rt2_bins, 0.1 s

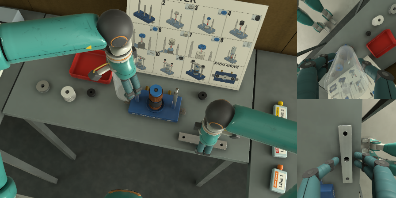R 388 -208 19, 0 0 -100, -100 7 0, 36, tips 0 -27 145, 12 26 146, -12 26 147. L 460 46 221, 1 0 -100, 76 65 1, 51, tips 0 35 146, 12 -34 147, -12 -34 147. Base. Camera 116 -65 905, 40 5 -91, 13 -99 0

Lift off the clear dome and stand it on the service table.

0 128 128 128 128 128 128 180 128 127 128 128 128 128 128 128 128 123 139 113 128 128 128 182 128 128 128 128 128 128 128 128 128 128 128 128
